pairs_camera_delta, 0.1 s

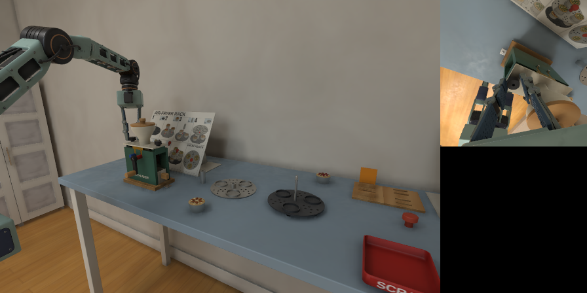R -366 -47 958, 7 100 0, 98 -6 17, 31. Base. Camera 373, -2 -97 -25

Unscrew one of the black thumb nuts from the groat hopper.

position x=-1 y=+0 z=-1 rotation rx=-0.1 ry=-4.4 rz=-1.0 grip=-13 | base forward=+0 left=+0 turn_left=+0.0
